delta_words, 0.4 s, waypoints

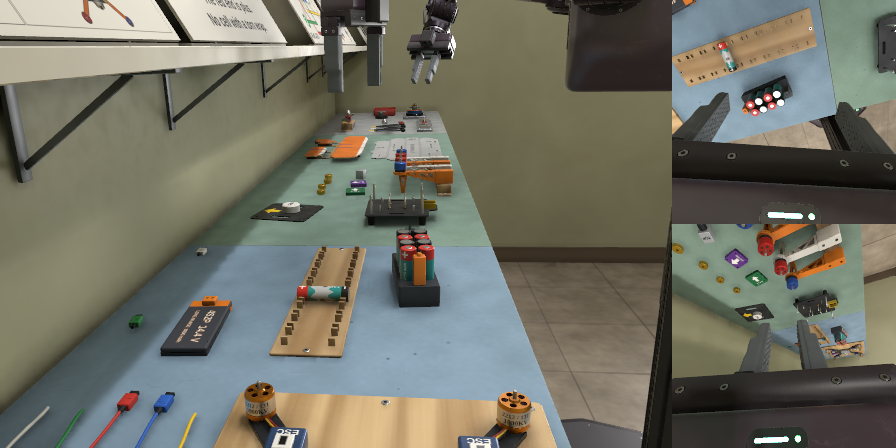R 212 77 1496, -33 76 -55, 86 2 -50, 26. L 27 44 852, -1 100 1, 49 -1 87, 110. Base. Camera 333, -1 29 96, 100 4 0

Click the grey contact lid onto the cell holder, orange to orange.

R right 0 L left 17 down 2 away 31 tipaway 6 cw 21 tipleft 8 B500500500
